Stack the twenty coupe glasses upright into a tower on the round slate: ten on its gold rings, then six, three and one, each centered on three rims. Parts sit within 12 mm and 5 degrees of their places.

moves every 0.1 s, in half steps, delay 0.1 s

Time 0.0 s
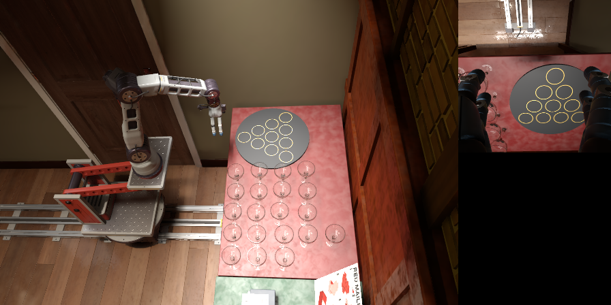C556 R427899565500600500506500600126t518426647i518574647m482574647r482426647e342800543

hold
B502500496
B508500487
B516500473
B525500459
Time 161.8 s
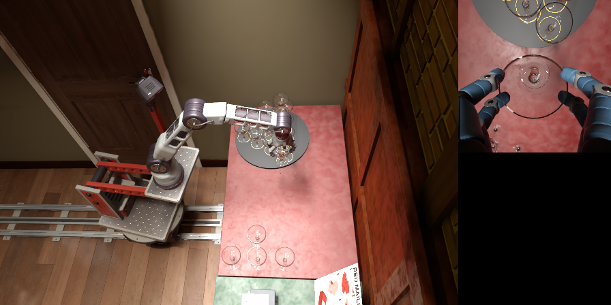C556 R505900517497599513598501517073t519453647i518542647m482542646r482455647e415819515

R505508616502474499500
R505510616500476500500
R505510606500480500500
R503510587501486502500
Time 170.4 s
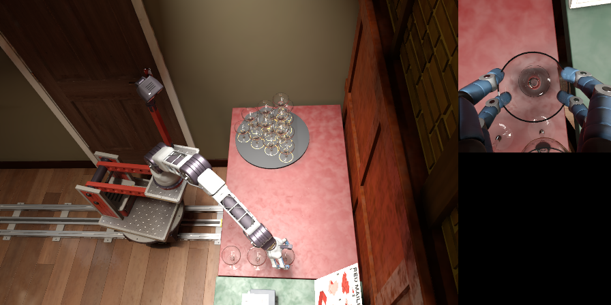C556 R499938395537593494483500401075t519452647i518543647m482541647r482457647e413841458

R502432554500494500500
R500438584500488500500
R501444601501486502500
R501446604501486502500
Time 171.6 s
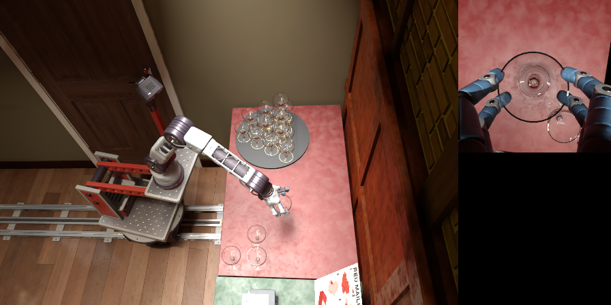C556 R500906448537593503509499400075t519452647i518543647m482541647r482457647e400814489

R501452607500480500500
R501452607501480502500
R501452607501480502500
R502454606503480500500
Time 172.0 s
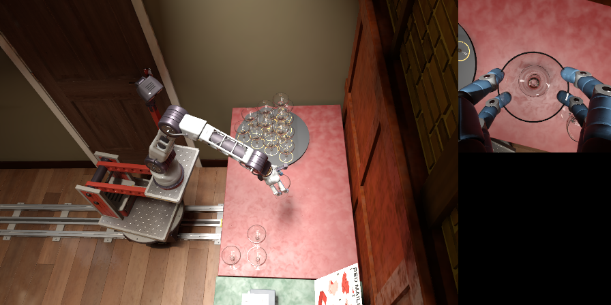C556 R500897470537593508523499403075t519452647i518543647m482541647r482457647e395809499

R503454607502480499500
R502452606500480500500
R501452607500480500500
R501452607501480502500
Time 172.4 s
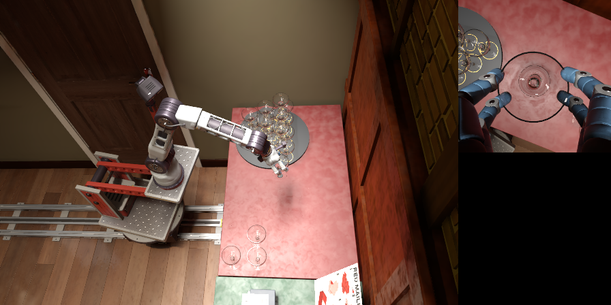C556 R500888492535593513536499407075t519452647i518543647m482541647r482457647e390805507

R502454606503480500500
R503454607502480499500
R502458608500482500500
R502464611500482500500
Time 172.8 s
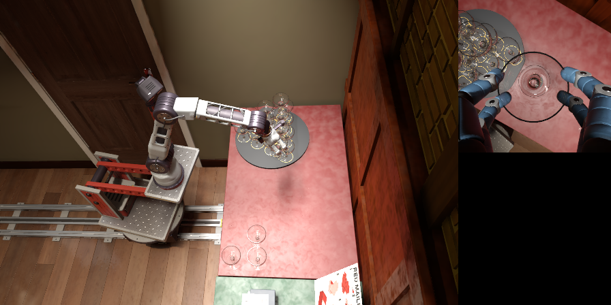C556 R501878513533593518548500412075t519452647i518543647m482541647r482457647e388804513

R501476614501480502500
R502484616503480500500
R502494616502482499500
R502500616502484499500
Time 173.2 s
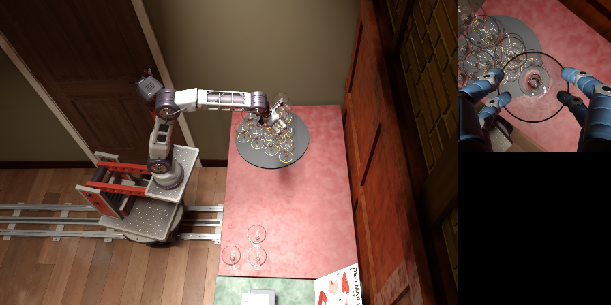C556 R501873536530593522559500419075t519452647i518543647m482541647r482457647e389804519

R501506617500484500500
R502510616501484502500
R501508617502484499500
R501510614502484499500
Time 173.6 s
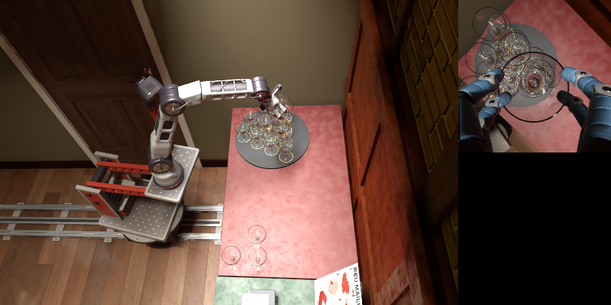C556 R501874560527593525568500427075t519452647i518543647m482541647r482457647e392806526

R501510614500486500500
R502510608501488502500
R501510594502490499500
R500510571502494499500
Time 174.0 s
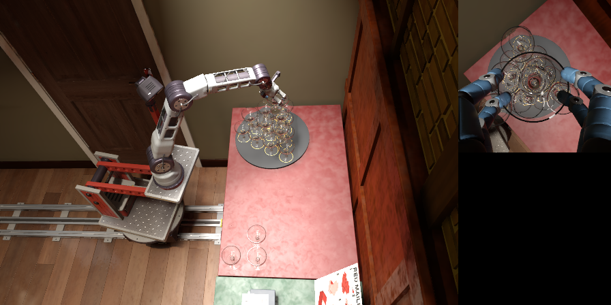C556 R502876583525593527575500434075t519452647i518543647m482541647r482457647e398810534

R500514541
R499516518
R500510503
hold
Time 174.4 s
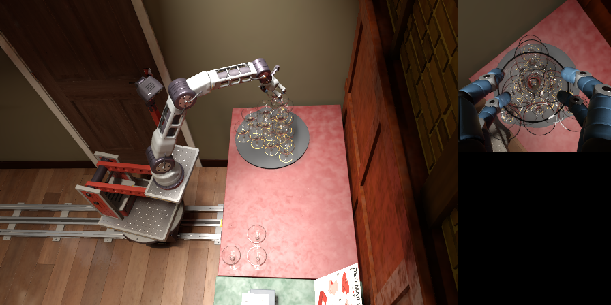C556 R502879593524593528576500436075t519452647i518543647m482541647r482457647e400812538

hold
hold
R500502500
R501510502
R501518502
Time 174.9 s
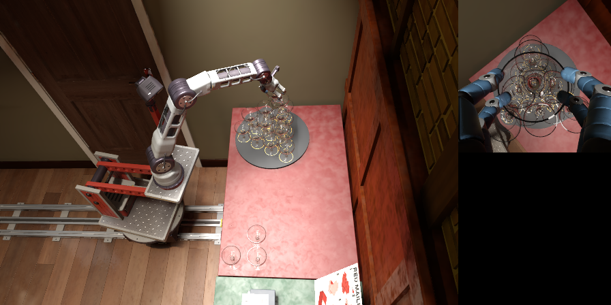C556 R502879593524593529576500436075t519452647i518543647m482541647r482457647e400812538

R501518502
R500512500
R500506500
hold
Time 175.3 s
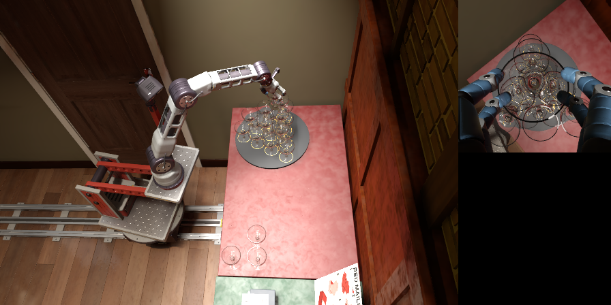C556 R502883593524593529576500436075t519452647i518543647m482541647r482457647e401812539

hold
R500502500t500505500i500492499m500492499r500509499
R500504500t499500500i500500501m500500501r500500501
Rt500499500i500501500m500501500r500499500
Rt500499500
Rt500499500i500500499m500501500r500499500
Rt500499500i500501500m500501500r500499500
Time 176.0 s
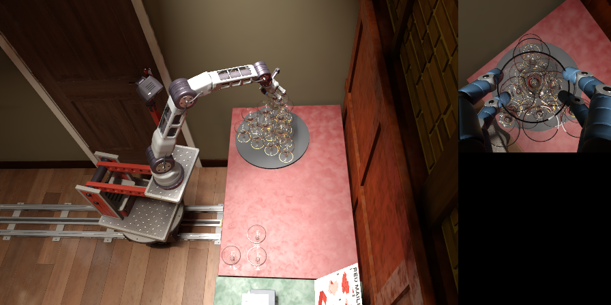C556 R502883593524593529576500436078t519450647i518545647m482542647r482456647e401812539

Rt500495500i500505500m500505500r500495500
Rt500492500i500511500m500511500r500490500
Rt500490500i500512500m500515500r500487500
R499500498t500490500i500513500m500515500r500487500
R494502489t500491500i500510500m500512500r500489500
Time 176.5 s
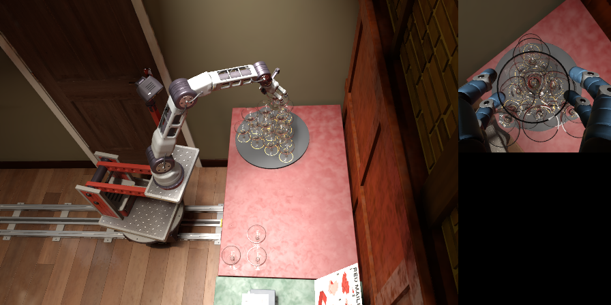C556 R502883593524593529576500436095t519442647i518554647m482552647r482447647e401812539

R484506477500504500500t500495500
R472512458498510501500t500499500
R460518443498516501500t500502500
R449522426498520501500
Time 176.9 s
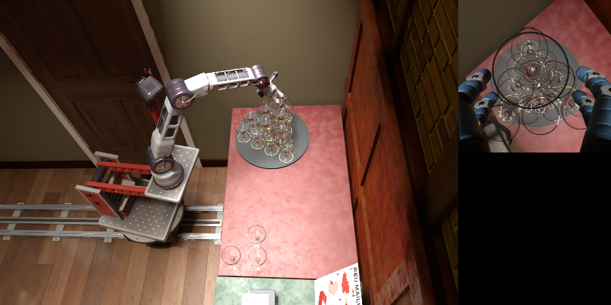C556 R498885587525593527574500432112t519435647i518563647m482563647r482437647e397810536

R438524416498524501500
R435526409498528501500
R435528406498530501500
R435528406497530502500
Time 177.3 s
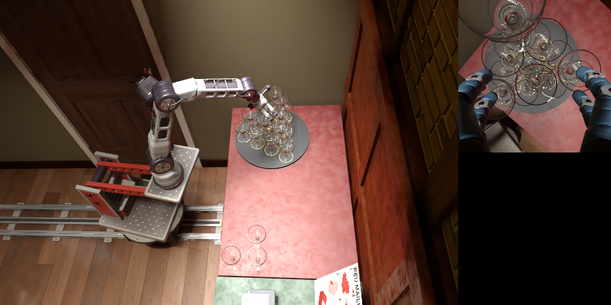C556 R486890570529593522561500421111t519436647i518563647m482564647r482436647e385803529

R438528406498532504500
R446528403498534504500
R453530399497534502500
R463530396497536502500
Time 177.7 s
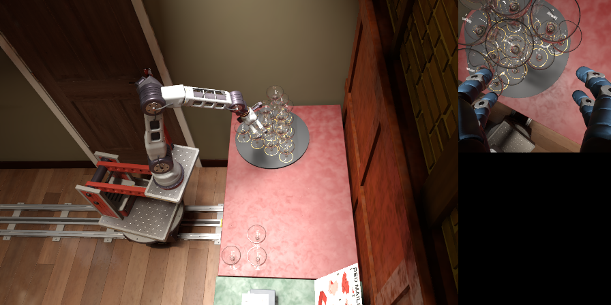C556 R475895553531594516544500410111t519436647i518563647m482564647r482436647e372799523

R475530395498536504500
R487530390500538503500
R493530388498538504500
R496530388497538502500
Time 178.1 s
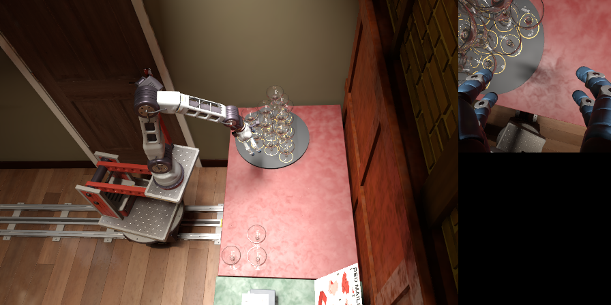C556 R470901532532594508520501402111t519436647i518563647m482564647r482436647e367798519

R500532390497538502500
R498530389498538501500
R500530388500538503500
R498530389500538503500
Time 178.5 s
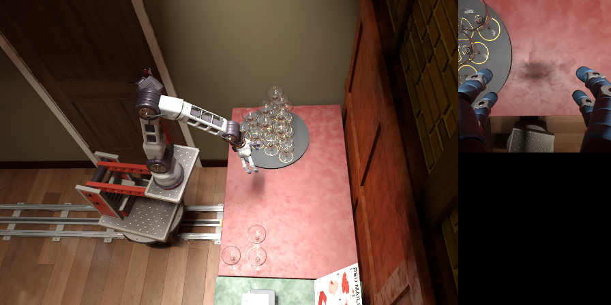C556 R469908506531595498491501400111t519436647i518563647m482564647r482436647e369799516

R501530389498538504500
R501530389498538504500
R501530389500536503500
R501532389498536501500
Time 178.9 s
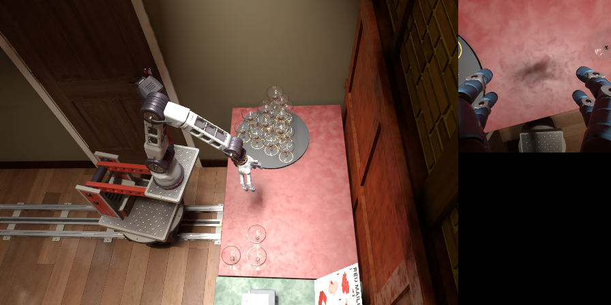C556 R469914483527596490465500406111t519436647i518563647m482564647r482436647e376801511

R500532388498534501500
R500530388500534503500
R500530388500532503500
R501530389498532501500
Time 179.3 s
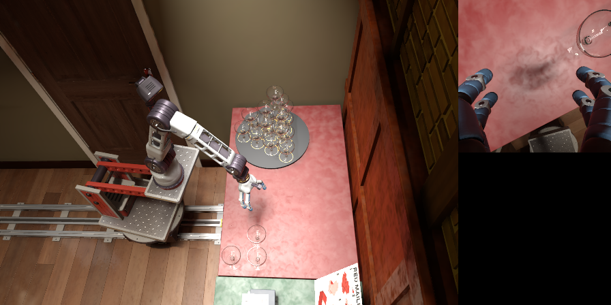C556 R469920460523596485444501417111t519436647i518563647m482564647r482436647e384804503

R501530389498530501500
R500530390500528500500
R499530396501524502500
R499524412500520500500
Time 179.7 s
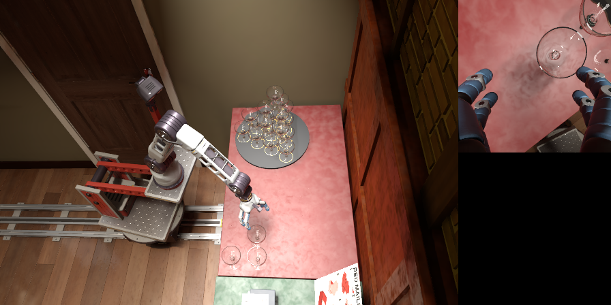C556 R469926441519596482430500429111t519436647i518563647m482564647r482436647e392809492

R500520429498516501500
R500512452498510501500
R501510469498506501500
R502502486
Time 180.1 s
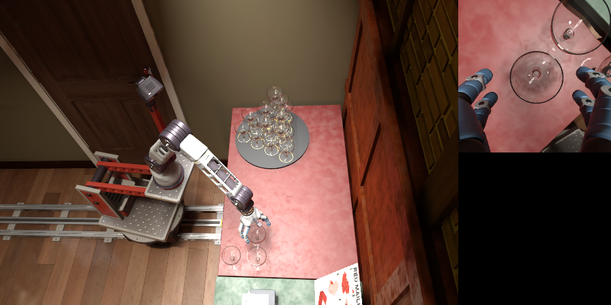C556 R468930426516597480422500437111t519436647i518563647m482564647r482436647e397814483

hold
hold
hold
R498516501t500502500i500499500r500501500
R498530501t500505500i500495500m500496500r500504500
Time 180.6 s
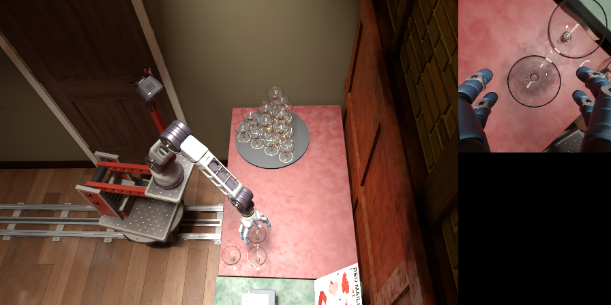C556 R468931424516597479421500438111t519436647i518563647m482564647r482436647e398815482

R498540501t500509500i500492500m500493500r500508500
R500536503t500510500i500490500m500490500r500510500
R501532502t500508500i500489500m500490500r500511500
R500522500t500505500i500489500m500490500r500511500
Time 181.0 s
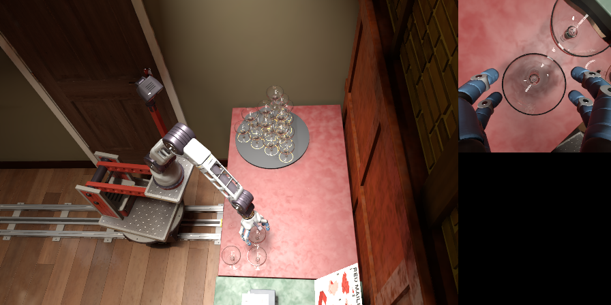C556 R468938424516597479421500438092t519446647i518555647m482556647r482445647e400817480

R500510500t500504500i500489500m500490500r500511500
Rt500505500i500491500m500490500r500510500
Rt500506500i500501500m500496500r500504500
Rt500508500m500496500r500499500
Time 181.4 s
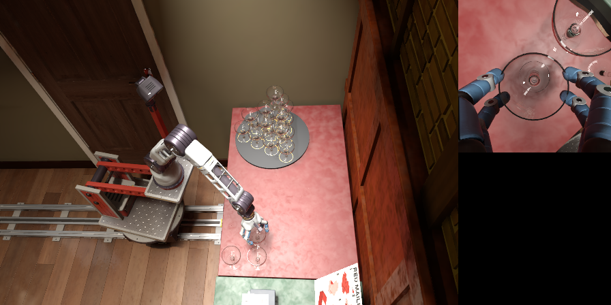C556 R468940424516597479421500438078t519452647i518546647m482544647r482455647e401818480

Rt500498500i500496500r500503500
Rt500501500i500486499m500490499r500510499
Rt500506500i500479498m500483498r500517498
R499494498t500510500i500480498m500483498r500518498
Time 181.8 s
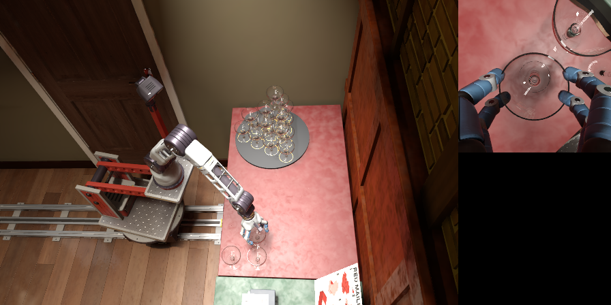C556 R468940424516597479421500438078t519452647i518546647m482543647r482456647e401818480

R500482500t500511499i500482498m500486498
R501462504502498499500r500519498
R502442512500496500500
R503432533500490500500t500509500
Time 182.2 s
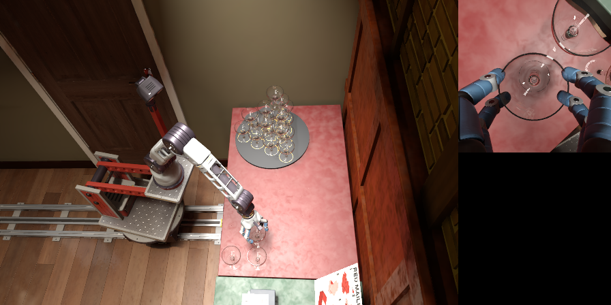C556 R468935425516597480422500438075t519453647i518544647m482540647r482456647e400817481

R509432567500480500500m500486498
R512436592500472500500
R510440602500468500500
R511444604500466500500
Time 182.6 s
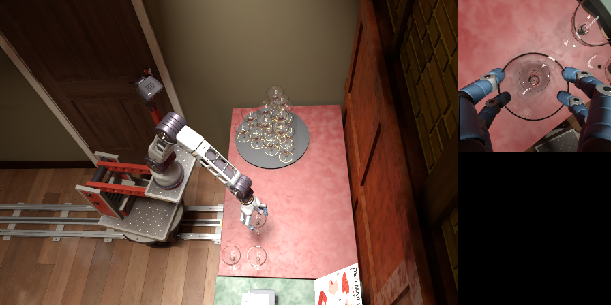C556 R470922439519596482432499427075t519453647i518544647m482540647r482456647e393810490

R512448605503464500500
R512448605503462500500
R511448604502460499500
R511448604500460500500
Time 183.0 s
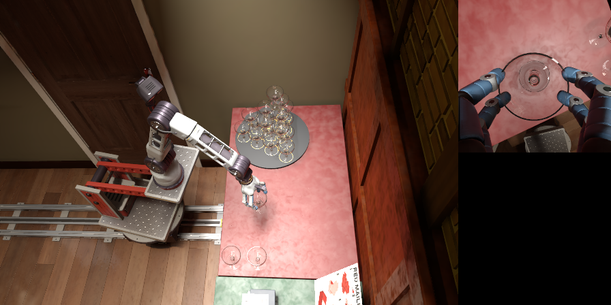C556 R472912460523597487452500412075t519453647i518544647m482540647r482456647e385804501

R511450601501460502500
R513450600501460502500
R512452598503458500500
R512452598502458499500
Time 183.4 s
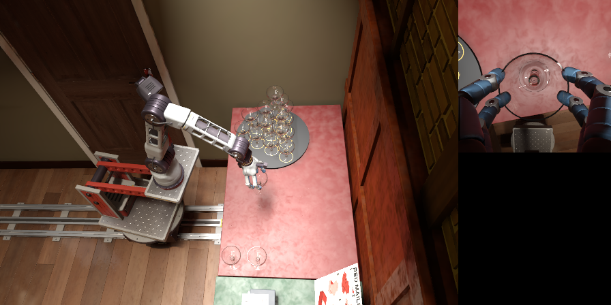C556 R474903478525597493475499403075t519453647i518544647m482540647r482456647e378801509

R512452595502458499500
R513452597500460500500
R513454597501460502500
R514454598503460500500
